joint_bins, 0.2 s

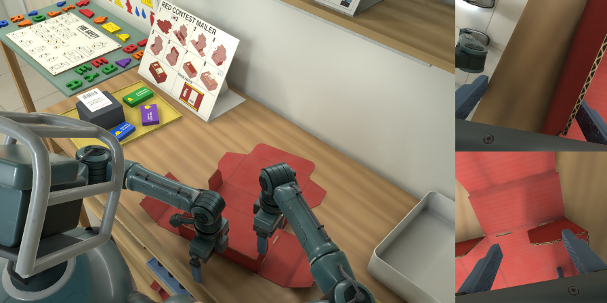R joints 72 36 -72 95 76 -98 -35, 483 -162 85, 0 0 -100, -100 -1 0, 80. L joints 71 8 -90 92 72 -89 -3, 385 -47 15, -1 0 -100, 100 3 -1, 110. Torso joints 339. Base. Camera -129 -414 997, 62 38 -69, 52 -85 0

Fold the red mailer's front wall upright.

127 125 127 121 126 131 124 185 128 128 128 128 128 128 128 254 128 128 128 128
